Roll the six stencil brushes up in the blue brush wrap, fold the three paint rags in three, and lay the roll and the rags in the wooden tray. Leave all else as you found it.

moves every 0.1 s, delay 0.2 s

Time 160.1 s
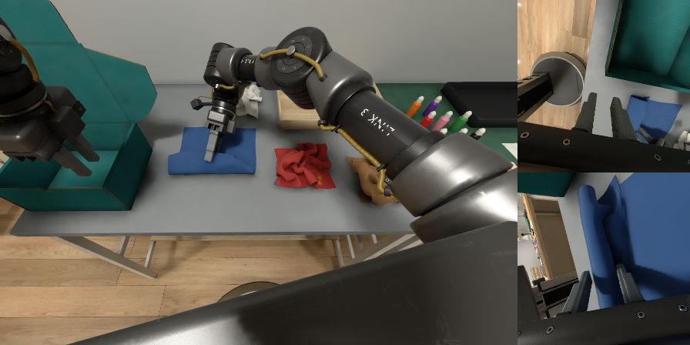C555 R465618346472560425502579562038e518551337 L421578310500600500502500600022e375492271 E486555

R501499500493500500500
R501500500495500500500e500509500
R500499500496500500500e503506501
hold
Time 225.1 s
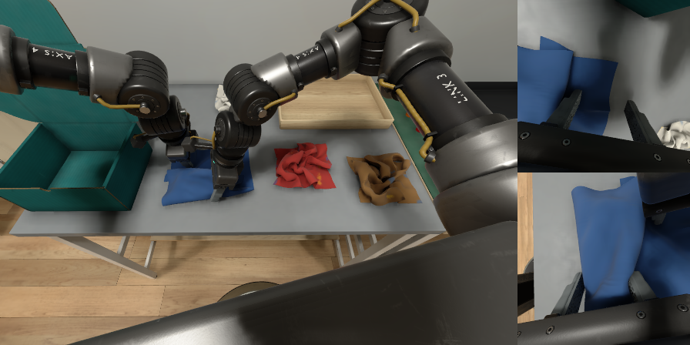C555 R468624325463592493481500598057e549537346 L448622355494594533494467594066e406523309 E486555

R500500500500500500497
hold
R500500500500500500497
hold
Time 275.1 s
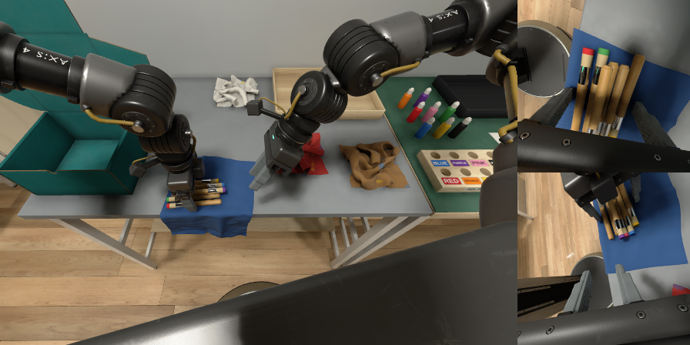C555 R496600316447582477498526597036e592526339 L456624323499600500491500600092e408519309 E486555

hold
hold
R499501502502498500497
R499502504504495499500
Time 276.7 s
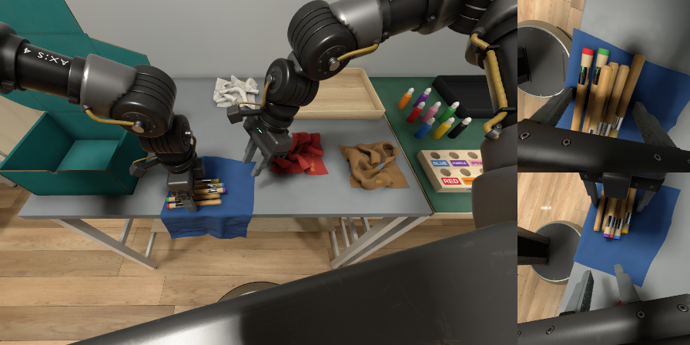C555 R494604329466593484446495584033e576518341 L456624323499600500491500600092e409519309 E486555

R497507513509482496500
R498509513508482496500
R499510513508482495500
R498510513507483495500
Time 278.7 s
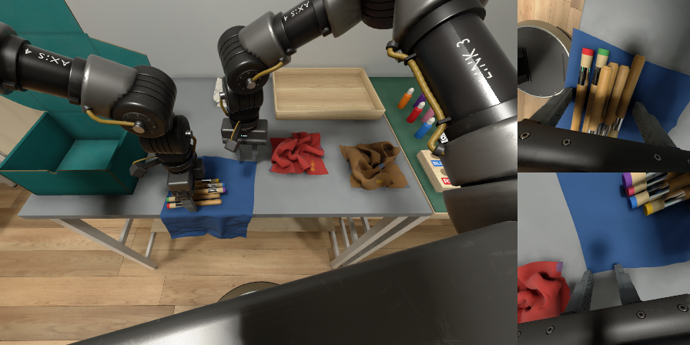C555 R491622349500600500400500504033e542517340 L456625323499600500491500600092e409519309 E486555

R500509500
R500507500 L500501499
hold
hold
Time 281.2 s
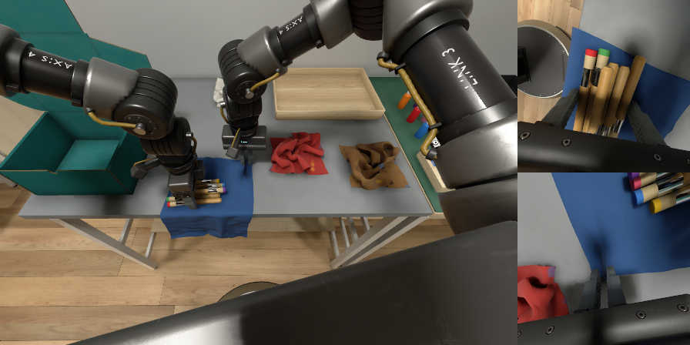C555 R491626349500600501400500504006e541520341 L456626323499600500491499600074e409520309 E486555

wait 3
L500500501
R500502500499500500508
hold
L500500501
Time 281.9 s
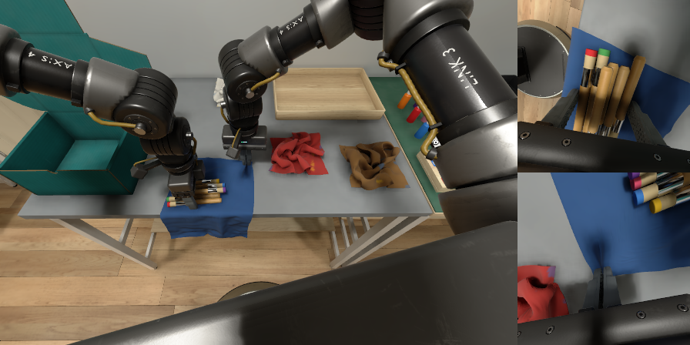C555 R491626349500600501400500504002e541520341 L456626323499600500491499600074e409520309 E486555

hold
R499502500
hold
L500500501
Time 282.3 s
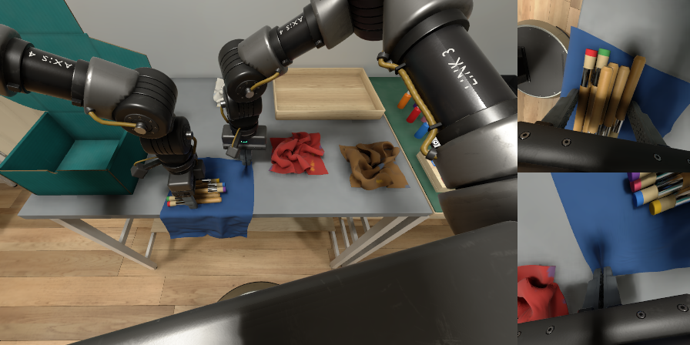C555 R491626349500600500400500504002e541520341 L456626323499600500491500600074e409520309 E486555

hold
R499502500 L500500501
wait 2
R499502500
hold
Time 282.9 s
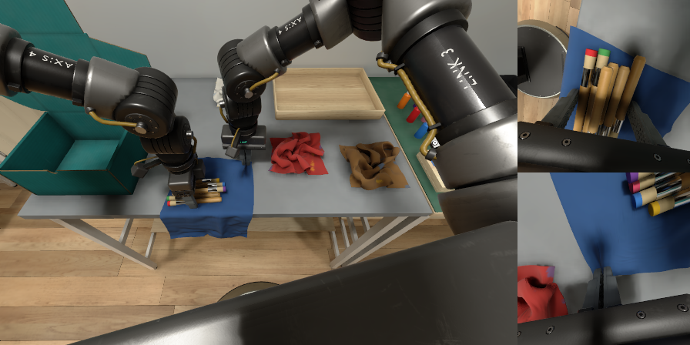C555 R490626349500600500400500504002e541520341 L456626323499600500491500600074e409520309 E486555

hold
R499502500
hold
hold
R499502500
hold
hold
R499502500
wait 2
R499502500
hold
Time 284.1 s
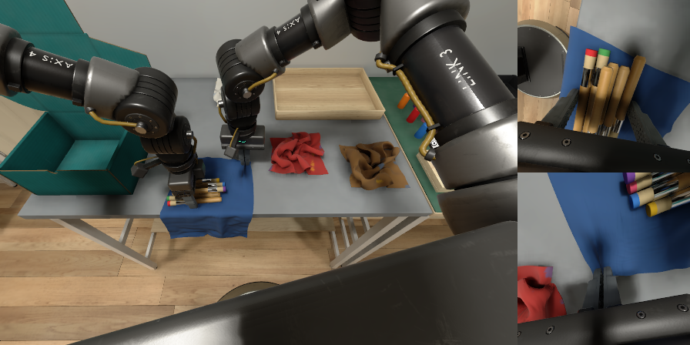C555 R489626349500600500400500504002e540521341 L456626323499600500491500600074e409520309 E486555

hold
hold
L500500501500500500497
L500500501500500500508
L500500501500500500508
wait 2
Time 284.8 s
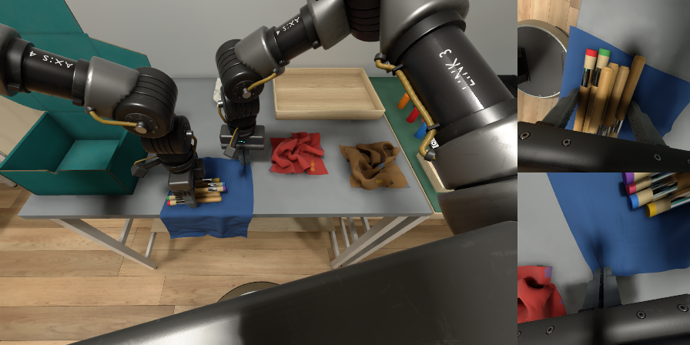C555 R489626349500600500400500504002e540521341 L456626324499600500491499600073e409520309 E486555

hold
hold
hold
hold
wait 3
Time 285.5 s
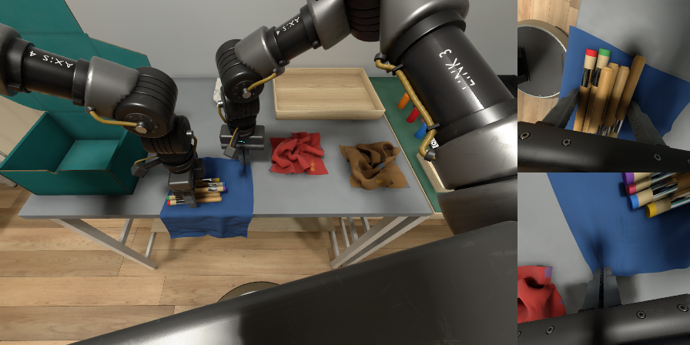C555 R489626349500600500400500504002e540521341 L456626324499600500491499600073e409520309 E486555

hold
hold
hold
hold
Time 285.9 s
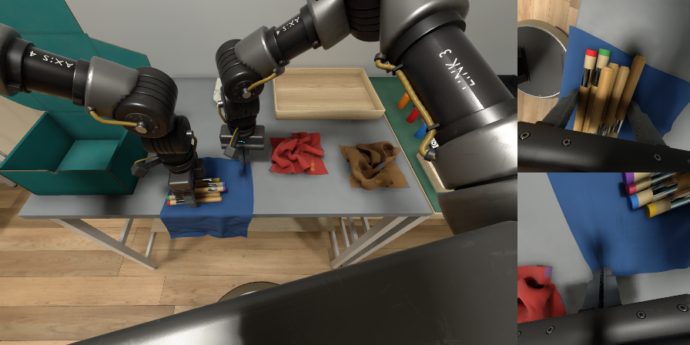C555 R489626349500600500400500504002e540521341 L456626324499600500491499600073e409520309 E486555

hold
hold
hold
hold
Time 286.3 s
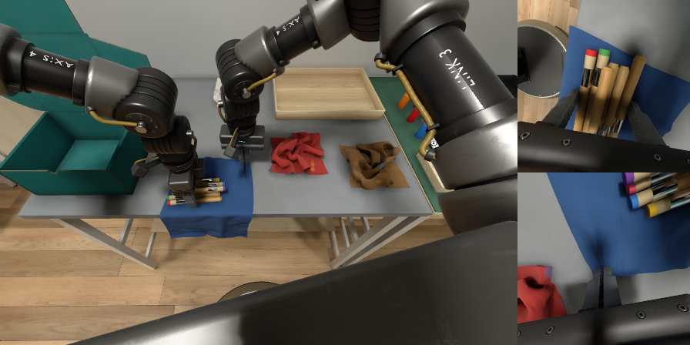C555 R489626349500600500400500504002e540521341 L456626324499600500491499600073e409520309 E486555

hold
hold
hold
hold
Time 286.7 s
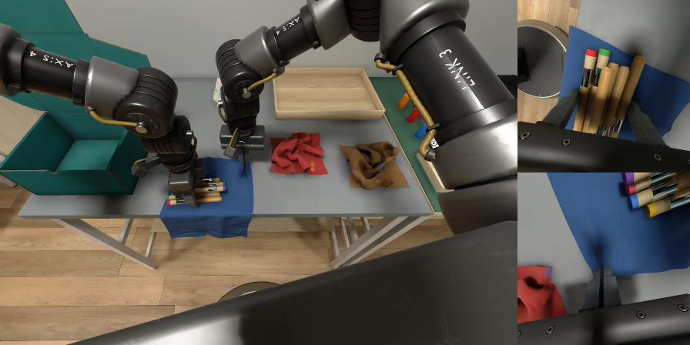C555 R489626349500600500400500504002e540521341 L456626324499600500491499600073e409520309 E486555

hold
hold
hold
hold
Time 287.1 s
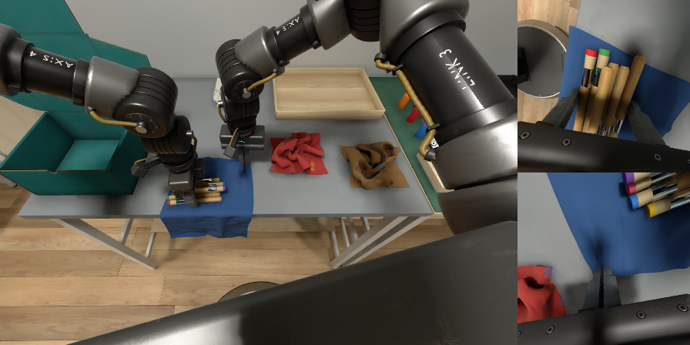C555 R489626349500600500400500504002e540521341 L456626324499600500491499600073e409520309 E486555

hold
hold
hold
hold
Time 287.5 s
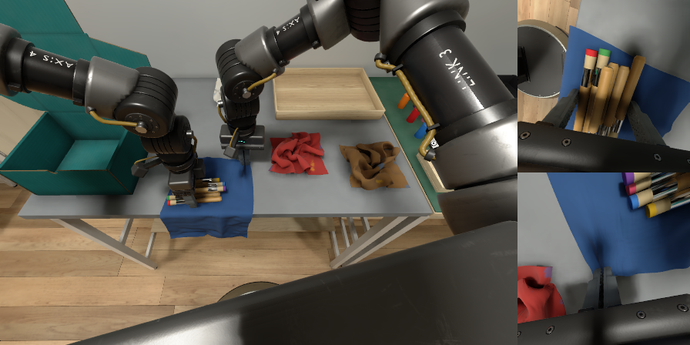C555 R489626349500600500400500504002e540521341 L456626324499600500491499600073e409520309 E486555

hold
hold
hold
hold
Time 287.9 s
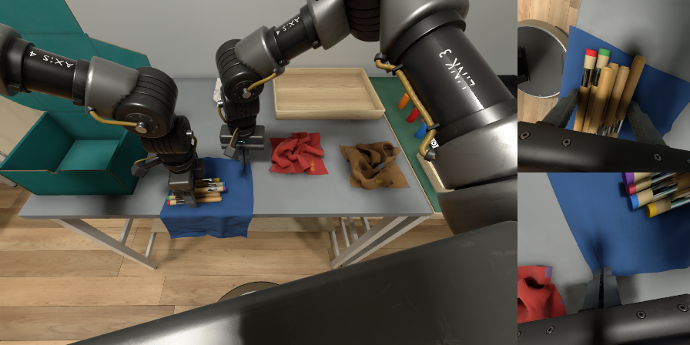C555 R489626349500600500400500504002e540521341 L456626324499600500491499600073e409520309 E486555

hold
hold
hold
hold
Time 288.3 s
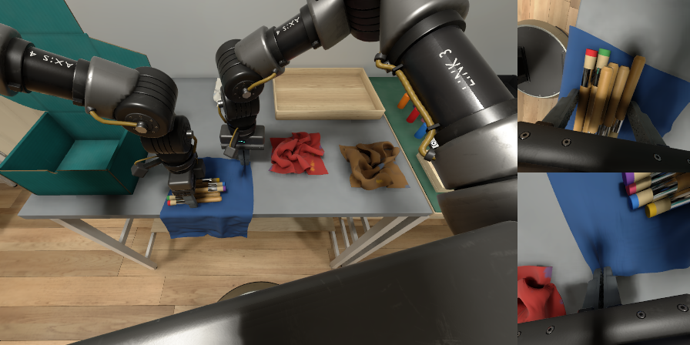C555 R489626349500600500400500504002e540521341 L456626324499600500491499600073e409520309 E486555

hold
hold
hold
hold
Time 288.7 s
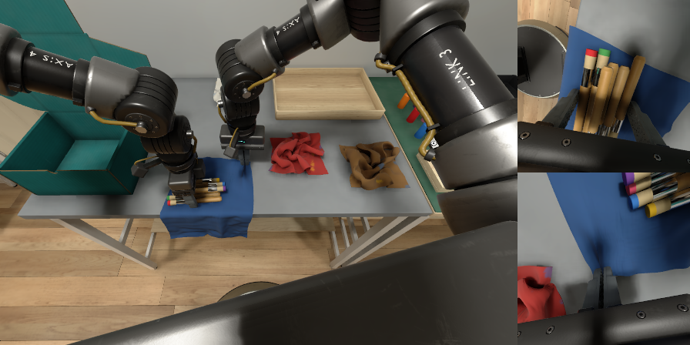C555 R489626349500600500400500504002e540521341 L456626324499600500491499600073e409520309 E486555

hold
hold
hold
hold
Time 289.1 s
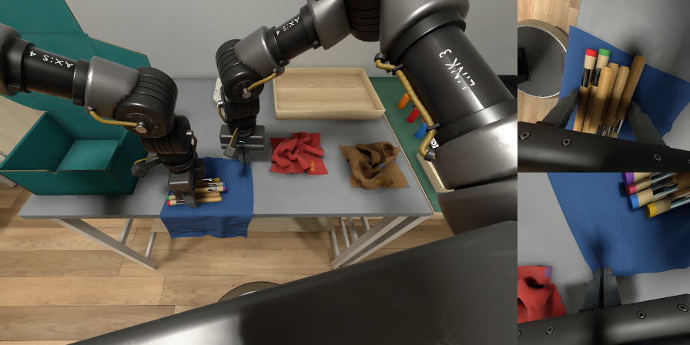C555 R489626349500600500400500504002e540521341 L456626324499600500491499600073e409520309 E486555

hold
hold
hold
hold
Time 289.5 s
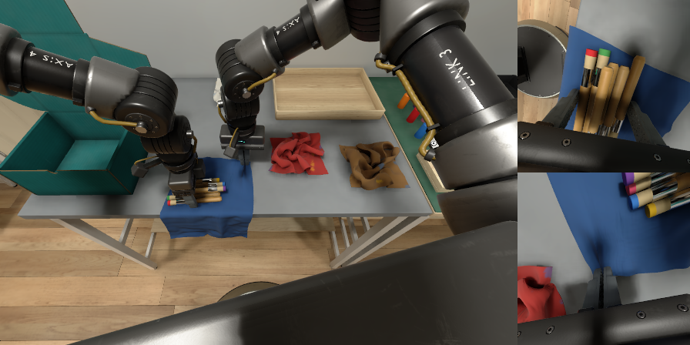C555 R489626349500600500400500504002e540521341 L456626324499600500491499600073e409520309 E486555

L500500501
hold
L499500502
hold
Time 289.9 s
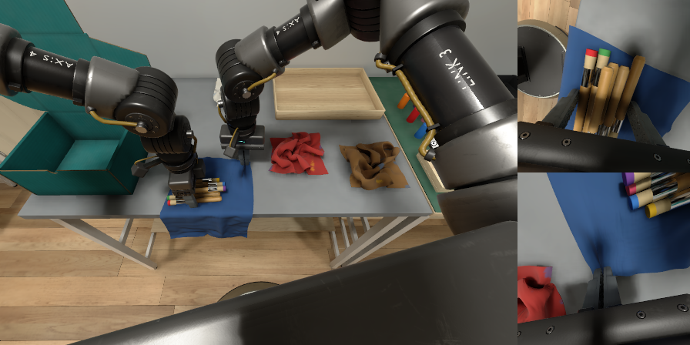C555 R489626349500600500400500504002e540521341 L456626324499600500491499600073e409520309 E486555

hold
L500500501
hold
L500500501
L500500501
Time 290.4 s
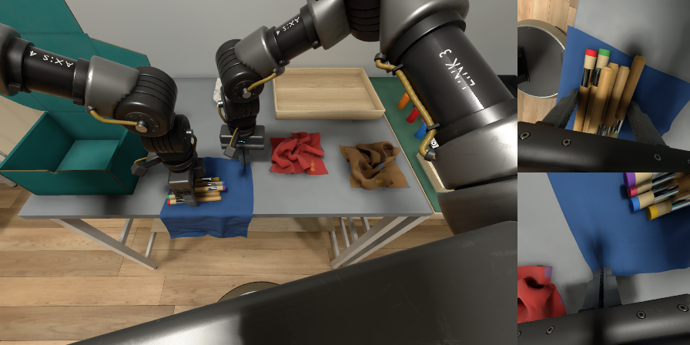C555 R489626349500600500400500504002e540521341 L456626324499600500491499600073e409520309 E486555

L500500502
hold
hold
L500500501
hold
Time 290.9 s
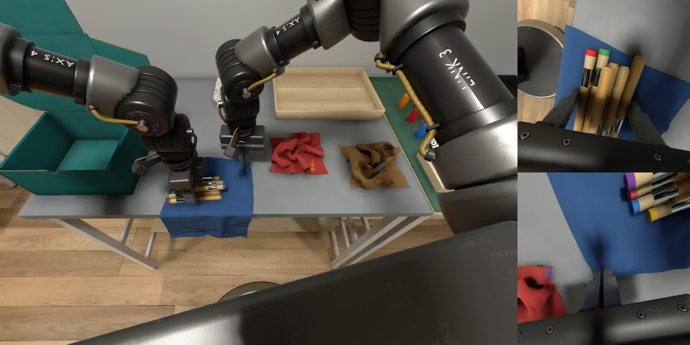C555 R489626349500600500400500504002e540521341 L456626325499600500491499600073e409520309 E486555

L500500501
L499500501
hold
L500500502
hold
L500500501
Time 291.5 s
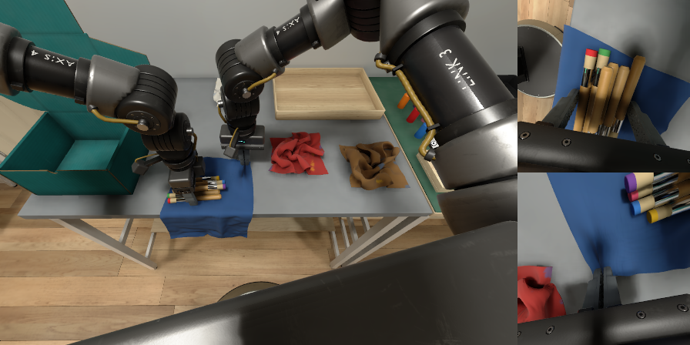C555 R489626349500600500400500504002e540521341 L456626325499600500491499600073e409520309 E486555

hold
hold
L500500501
hold
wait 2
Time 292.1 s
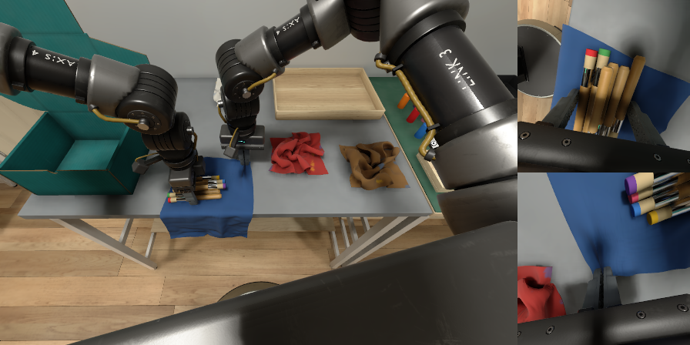C555 R489626349500600500400500504002e540521341 L456626326499600500491500600073e409520309 E486555

L504499500500501500500
L508498500500503499500
L512498501500505499500
L513499501499505500500
L514500501499505500500
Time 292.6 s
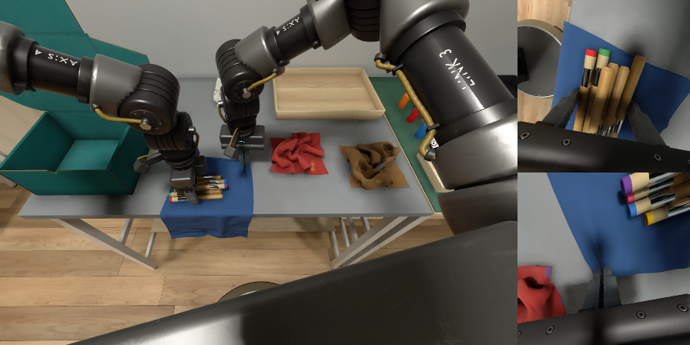C555 R489626349500600500400500504002e540521341 L458625326500600500494500600073e410520310 E486555

L514500500500505500500
L512500500500505500500e512497502
L510500500500504500500
L508501501500503500500
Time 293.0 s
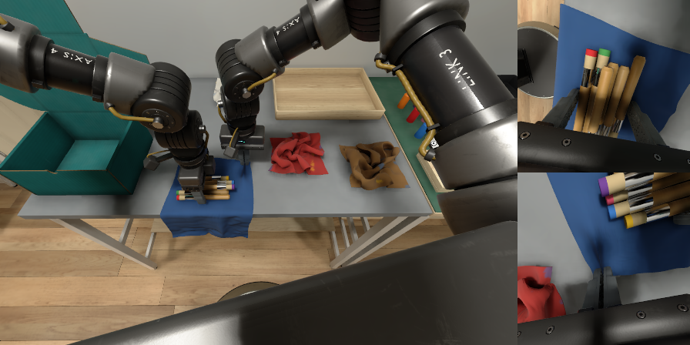C555 R489626349500600500400500504002e540521341 L464625326500600500501500600073e416520311 E486555

L506502501500502499500
hold
hold
hold
